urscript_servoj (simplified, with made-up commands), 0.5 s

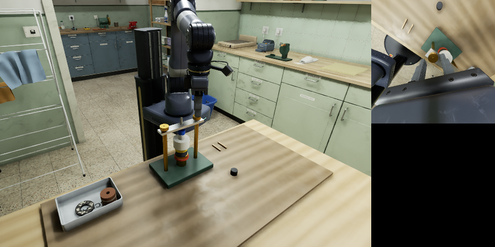R joints 38 26 69 0 84 98, 429 -287 1045, 0 0 -100, 69 -72 0, 38. Torso joints 436. Base. Camera 849 -804 1360, -59 65 -48, 73 68 1
servoj([0.6614, 0.4608, 1.2046, -0.0016, 1.4742, 1.7181])
rq_move(167)
set_torso([0.436])
set_base([0.000, 0.000, 0.0000])

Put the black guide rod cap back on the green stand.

servoj([0.5888, 0.5299, 1.0719, -0.0023, 1.5388, 1.7861])
set_base([0.000, 0.000, 0.0002])
